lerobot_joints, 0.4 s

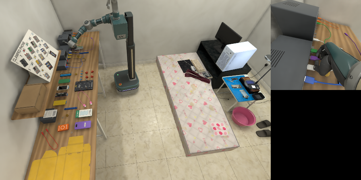R joints 79 12 -109 48 -122 89 -18, 695 -187 30, 40 -12 -91, -32 -95 -2, 3, tips 12 35 106, 18 60 110, 6 45 62, -10 43 56, -22 42 51. Torso joints 702. Base. Camera 262 1647 1305, -15 -58 -80, -97 26 -1
{"j1.pos": 78.5, "j2.pos": 12.3, "j3.pos": -109.0, "j4.pos": 48.5, "j5.pos": -121.8, "j6.pos": 88.9, "j7.pos": -17.5, "grip.pos": 3, "thumb_x.pos": 11.8, "thumb_y.pos": 34.8, "thumb_z.pos": 106.0, "index_x.pos": 17.8, "index_y.pos": 60.3, "index_z.pos": 109.6, "middle_x.pos": 6.5, "middle_y.pos": 44.8, "middle_z.pos": 62.5, "ring_x.pos": -10.3, "ring_y.pos": 42.8, "ring_z.pos": 55.8, "little_x.pos": -22.0, "little_y.pos": 41.8, "little_z.pos": 50.7, "t1.pos": 702.3, "forward.pos": 0.0, "left.pos": 0.0, "turn_left.pos": 0.0}

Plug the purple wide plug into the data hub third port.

{"j1.pos": 79.1, "j2.pos": 13.6, "j3.pos": -109.5, "j4.pos": 51.6, "j5.pos": -122.2, "j6.pos": 89.1, "j7.pos": -18.2, "grip.pos": 8, "thumb_x.pos": 11.8, "thumb_y.pos": 30.7, "thumb_z.pos": 106.3, "index_x.pos": 18.0, "index_y.pos": 64.5, "index_z.pos": 109.8, "middle_x.pos": 6.5, "middle_y.pos": 44.8, "middle_z.pos": 62.4, "ring_x.pos": -10.4, "ring_y.pos": 43.0, "ring_z.pos": 55.4, "little_x.pos": -21.6, "little_y.pos": 41.6, "little_z.pos": 51.3, "t1.pos": 702.2, "forward.pos": 0.3, "left.pos": -0.2, "turn_left.pos": 0.0}
